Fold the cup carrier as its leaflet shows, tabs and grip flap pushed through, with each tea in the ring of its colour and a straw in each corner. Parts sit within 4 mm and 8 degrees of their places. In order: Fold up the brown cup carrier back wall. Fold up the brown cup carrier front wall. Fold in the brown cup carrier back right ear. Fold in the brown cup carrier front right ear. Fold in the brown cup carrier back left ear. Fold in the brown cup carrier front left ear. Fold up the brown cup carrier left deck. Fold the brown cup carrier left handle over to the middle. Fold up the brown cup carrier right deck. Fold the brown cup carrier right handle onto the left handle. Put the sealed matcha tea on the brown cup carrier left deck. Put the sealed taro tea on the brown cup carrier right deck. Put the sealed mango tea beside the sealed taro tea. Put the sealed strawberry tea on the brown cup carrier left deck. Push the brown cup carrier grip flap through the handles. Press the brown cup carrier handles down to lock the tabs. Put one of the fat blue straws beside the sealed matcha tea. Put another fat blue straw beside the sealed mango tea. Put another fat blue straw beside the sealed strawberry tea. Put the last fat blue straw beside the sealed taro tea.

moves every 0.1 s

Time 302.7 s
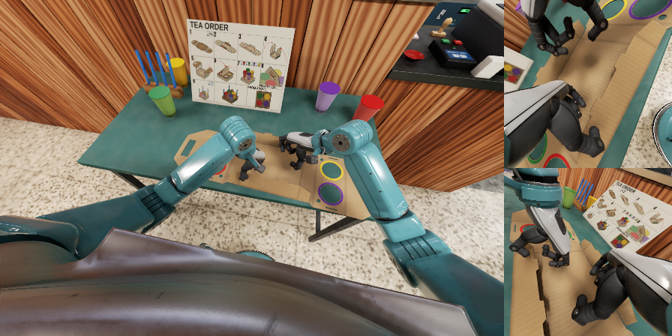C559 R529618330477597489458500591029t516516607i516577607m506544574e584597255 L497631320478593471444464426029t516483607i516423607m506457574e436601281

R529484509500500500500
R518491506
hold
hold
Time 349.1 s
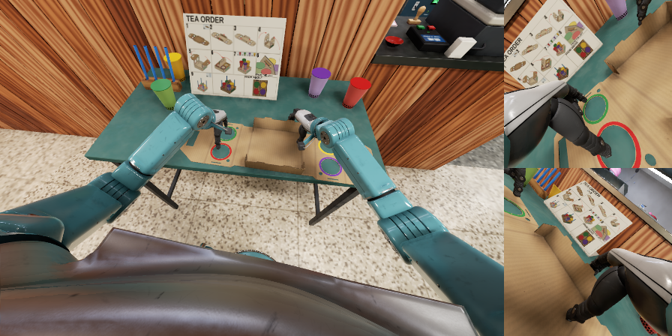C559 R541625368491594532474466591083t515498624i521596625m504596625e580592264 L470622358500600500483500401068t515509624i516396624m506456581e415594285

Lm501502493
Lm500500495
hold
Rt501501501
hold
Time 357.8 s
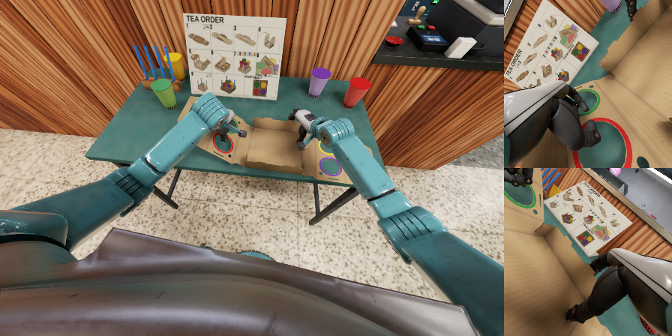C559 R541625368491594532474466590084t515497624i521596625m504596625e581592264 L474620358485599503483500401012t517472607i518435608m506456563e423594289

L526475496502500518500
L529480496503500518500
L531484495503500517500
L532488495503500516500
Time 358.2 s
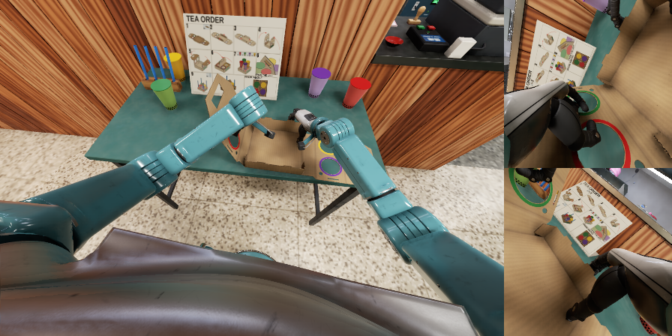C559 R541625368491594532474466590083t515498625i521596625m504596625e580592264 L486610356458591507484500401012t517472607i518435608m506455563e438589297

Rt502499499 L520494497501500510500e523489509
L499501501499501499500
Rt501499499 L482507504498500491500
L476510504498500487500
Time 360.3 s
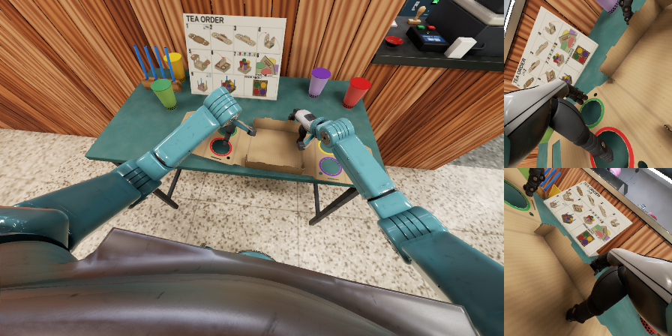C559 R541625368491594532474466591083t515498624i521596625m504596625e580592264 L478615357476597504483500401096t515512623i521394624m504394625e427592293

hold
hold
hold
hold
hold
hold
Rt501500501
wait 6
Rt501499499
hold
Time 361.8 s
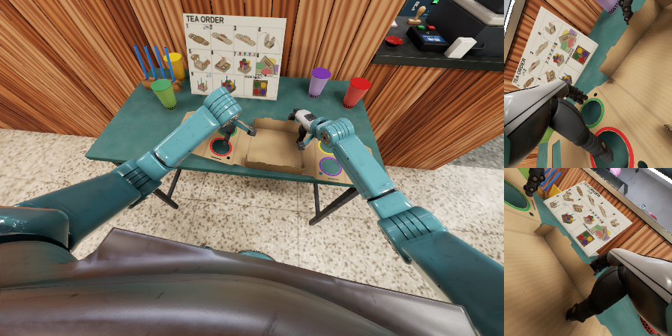C559 R541625368491594532474466591083t515498624i521596625m504596625e580592264 L478615357476597504483500401096t515512623i521394624m504394625e427592293

L496498496500501499500t500491501i500509501m500505500
L485491485499505496500t500485501i500514501m500511500
L474484475497508493500t499484501i500514501m500513500
L466480468496510491500t499488500i500511500m500513500
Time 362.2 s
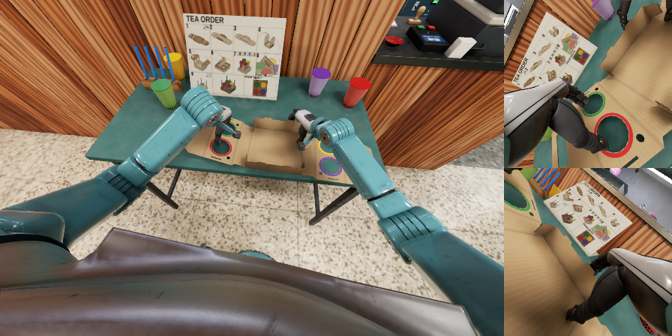C559 R541625368491594532474466590083t515497624i521596625m504596625e581592264 L470610350483599504475499403075t515497624i521409625m504406625e419592289

L463479465496510490500i500505500m500511500
Rt501500501 L462478463496511489500i500504500m500505500e445490471
L461478463496511490500t500496500i500501500m500500501e445484467
L461478463496512490500t500499500i500501500m500501500e447480461
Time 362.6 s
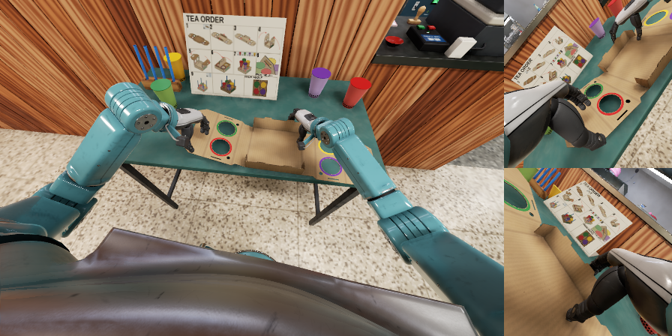C560 R541625368491594532474466590083t515498625i521596625m504596625e581592264 L454601334499600501460500408063t515491624i521414625m504412626e396589276

L466481467498513491500e455480456
L476490476503514493500e468486456
L486500486509515495500
L494507494512514498500
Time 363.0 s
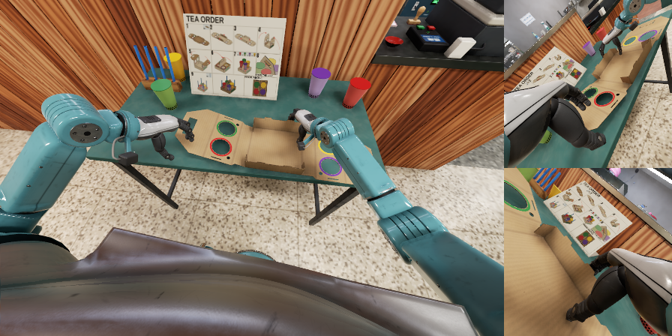C559 R541625368491594532474466590083t515498625i521596625m504596625e580592264 L446598325509599508442511419062t515491624i521414625m504414625e382583258

L498510499513513499500
L499511501514513499500
Rt501499499 L499512501515513499500
L500512501515513499500
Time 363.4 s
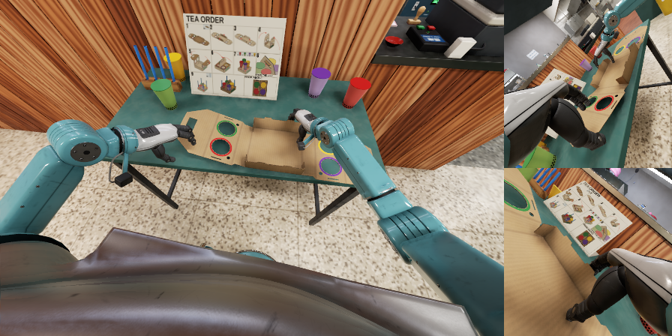C559 R541625368491594532474466591083t515498624i521596625m504596625e580592264 L446602325513595527428528436062t515491624i521414625m504414625e381585245

L500512502514513499500
L500512501514513499500
L500511501515513499500
L499511501515513499500e498496489
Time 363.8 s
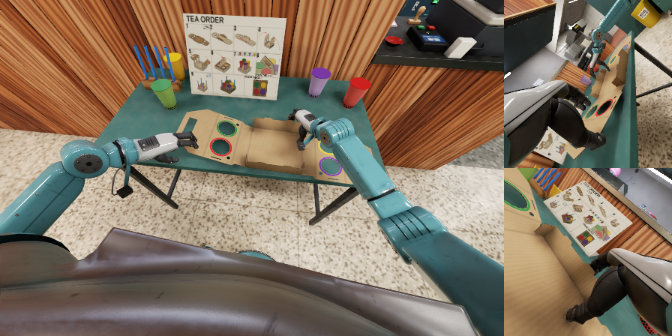C559 R541625368491594532474466590083t515498624i521596625m504596625e580592264 L446607326522588543418541459062t515491624i521414625m504414625e380583237

L499512502514513499500
Rt501500501 L499512502514513499500
L499512502515513500500
L499513502515513500500
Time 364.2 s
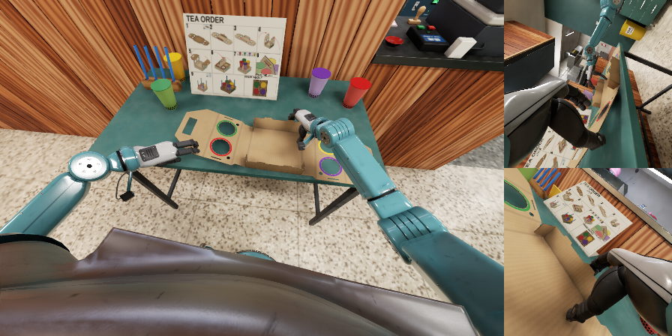C559 R541625368491594532474466590083t515498625i521596625m504596625e581592264 L446611327532577555413548484062t515491624i521414625m504414625e381583234

L500512502515513499500
L500512502515514499500
L500511506514513499500
L502509514511510500500
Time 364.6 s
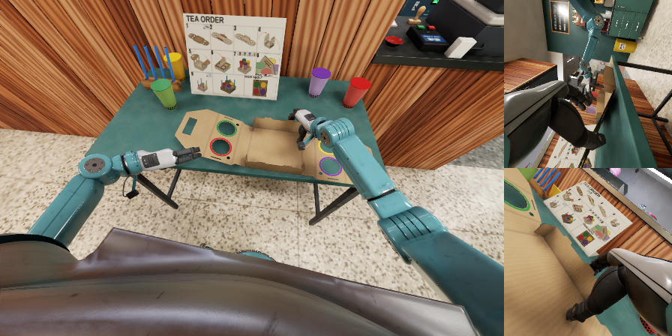C559 R541625368491594532474466591083t515498625i521596625m504596625e580592264 L446615329545563563414550511062t515491624i521414625m504414625e389592235

L503506523507506500500
Rt502499500 L505502529503503500500
L505500527
L502500516
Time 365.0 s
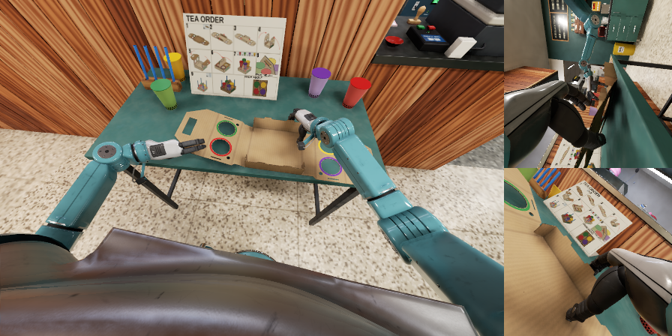C560 R541625368491594532474466591083t515498625i521596625m504596625e580592264 L448616339548560564415550517062t515491624i521414625m504414625e392595246

Rt501499499 L500500505
hold
hold
L506485500500500502500t500495500i500504500m500504500
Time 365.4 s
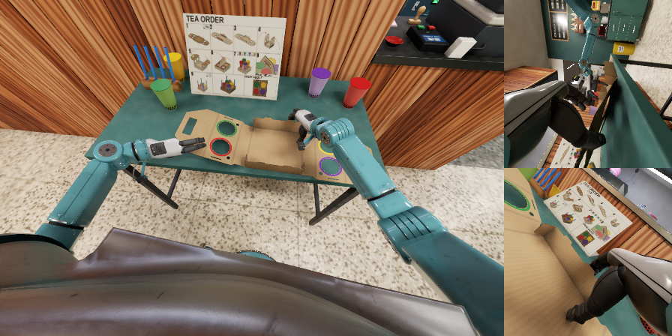C560 R541625368491594532474466590084t515497624i521596625m504596625e580592264 L448615340547561564414549516062t515491624i521414625m504414625e393595247

L512470500501500505500i500505500m500505500
L518462499501500507500t500495500i500505500m500505500
Rt501500501 L522461498501500508500t500496500i500505500m500505500
L526461497502500508500t500496500i500505500m500505500
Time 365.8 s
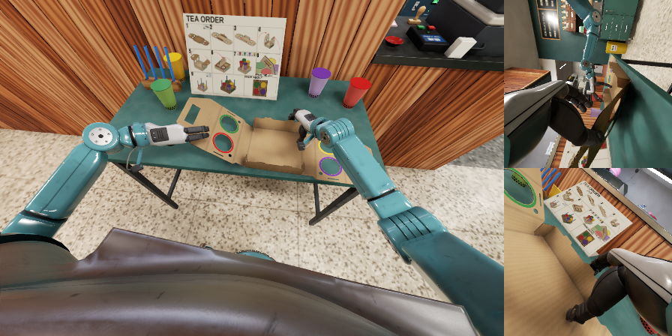C559 R541625368491594533474466590083t515498624i521596625m504596625e580592264 L456599340540565565410539517050t515486624i521421625m504421625e386589251

L530464495502500508500t500496500i500505500m500505500
L533467495501500508500t500496500i500505500m500505500
L535470495501500508500t500496500i500505500m500505500
L538475494501500509500t500496500i500505500m500505500
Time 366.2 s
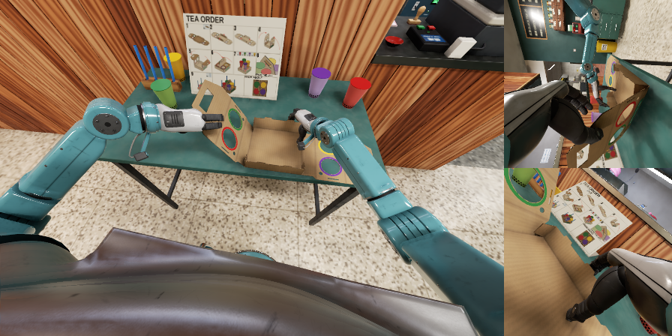C559 R541625368491594532474466591083t515498625i521596625m504596625e580592264 L470586337531568567405526518039t515481624i521427625m504427625e383582264

L539479494501500508500t500496500i500505500m500505500
L533485496501500507500t500496500i500505500m500505500
L524490497501500506500t500496500i500505500m500505500
L517495497501501505500t500496500i500505500m500505500
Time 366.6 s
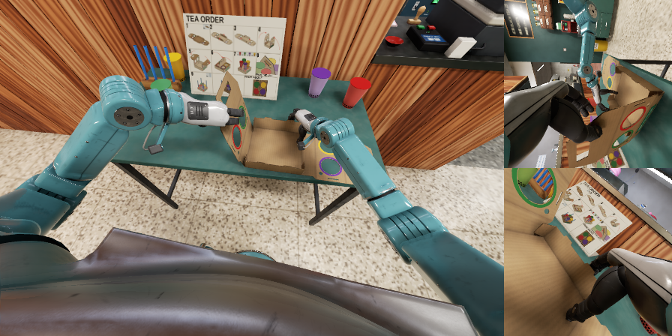C559 R541625368491594532474466591083t515498625i521596625m504596625e580592264 L482580336524569568403517518030t515478624i521433625m504433625e393584279

L513497498501501505500t500495500i500505500m500505500
L512497499500500505500t500495500i500505500m500505500
L511497499500500504500t500495500i500505500m500505500
Lt500495500i500506500m500505500
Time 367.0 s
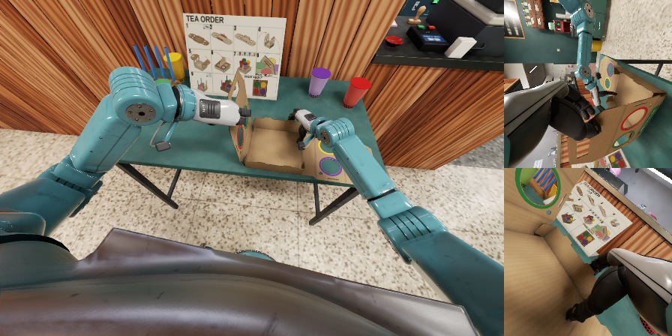C559 R541625368491594532474466591083t515498625i521596625m504596625e580592264 L487579334520570568402510518018t516473625i521440626m504440625e399584285

Rt501499499 L502500500t500495500i500506500m500505500
Lt500494500i500506500m500505500
Lt500494500i500506500m500505500
Lt500494500i500506500m500505500
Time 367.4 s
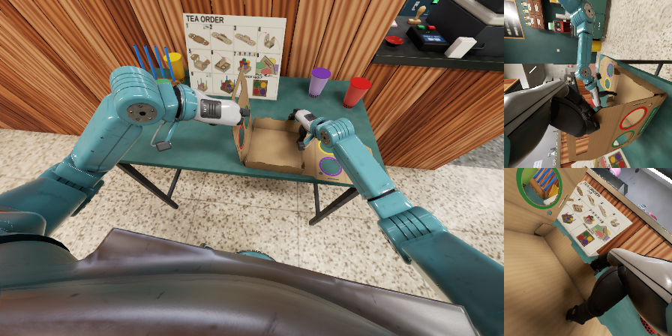C559 R541625368491594532474466590084t515497624i521596625m504596625e580592264 L487579334520570568402510519006t515467625i521447626m505446625e399584286

Lt500494500m500505500
Rt501500501 Lt500494500
Lt500497499i500503499m500500499
Lt501484494i499512495m500504497
Lt503471486i498521490m500509495
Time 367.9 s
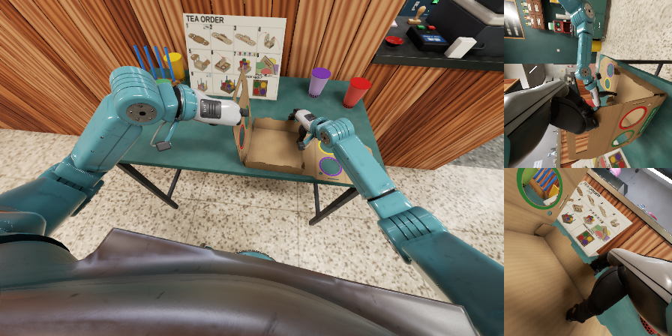C559 R541625368491594532474466590083t515498624i521596625m504596625e580592264 L487579335520570568402510519000t515463625i521450626m504448625e399584286

Lt505462479i497526485m501512493
hold
L502500500i497527485m502512493
R498506499501493500500 L512501498499500495500
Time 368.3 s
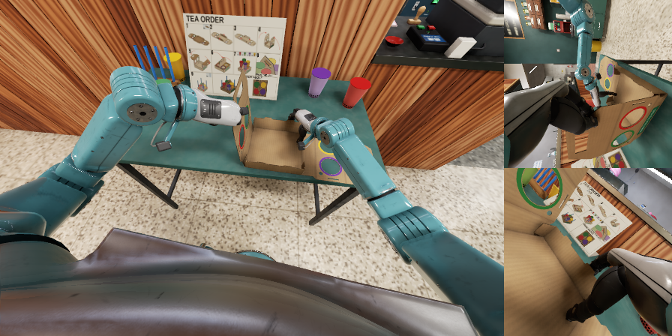C559 R541625368491594532474466591083t515498625i521596625m504596625e581592264 L487579334520570568402510519000t515461624i521451625m502450624e400584286

R495506498501486500500 L523502497498500489500
R496506497500484500500 L528504496498500485500e519523487
R496506497500485501500 L527507496497500484500e519525482
R498506498501490501500e510490505 L523510497497500483500
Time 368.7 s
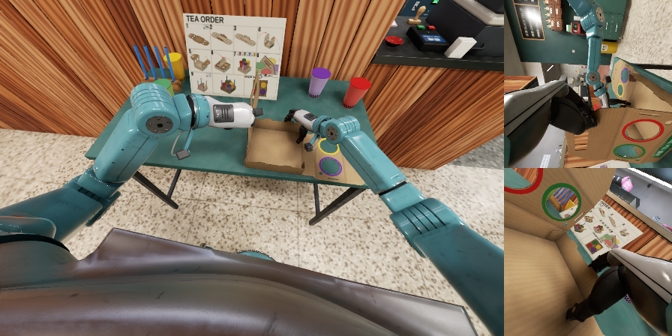C559 R539625367484594530456466583083t515498625i521596625m504596625e586587267 L498579333533567566406529518000t513461624i521452625m502448625e407592282

L519513498497500482500i497525486m503515492
L513514499497500482500
R500506499500499500500t500498499i501499500 L508515500497500482500
L504515500497501482500t508464480m503517491
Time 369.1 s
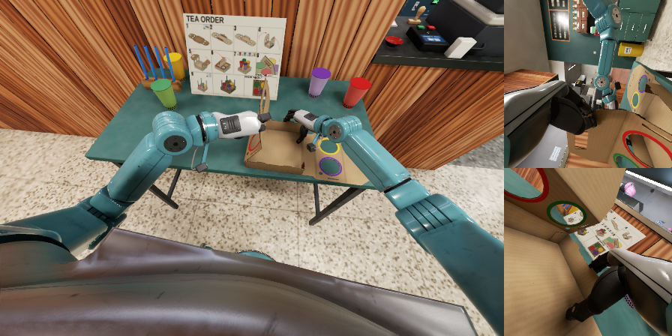C559 R539625367483594529453466582083t516499625i521596625m504596625e588585268 L505584332549559564416552516000t513461624i521452625m502447626e408599271

Rt499498499 L501516500497501482500
L499517501497500484500
L500518499497501486500e484493495
L502519500498500490500e487492502
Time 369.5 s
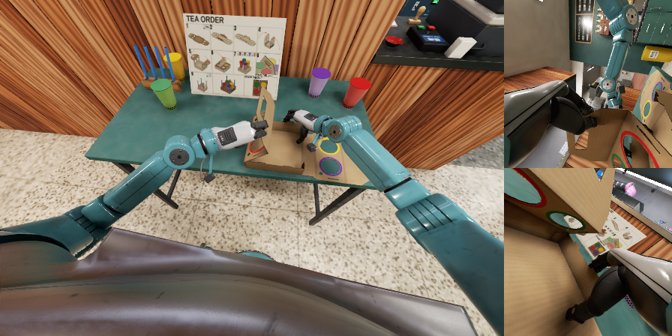C559 R539625367483594529453466581083t516498624i521596625m504596625e588585268 L505589331561550562429569515000t514461624i521452625m504448626e402598266

R500506499t498498500 L508521500499499498500e496495506
L515519498501500507500e512506502
L517512497502501513500
Rt498498500 L515507498502500517500
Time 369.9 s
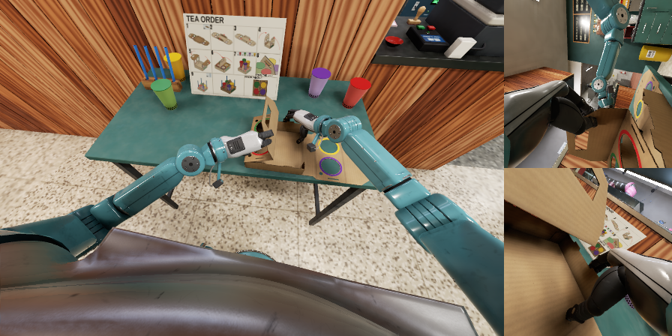C560 R539625367483594529453466582083t516498624i521596625m504596625e587585268 L510597331559551562426566516000t514461624i521452625m504448626e406600266

L513504499502499518500
L513503499502500518500
L513502499502500518500
L512502499502500515500
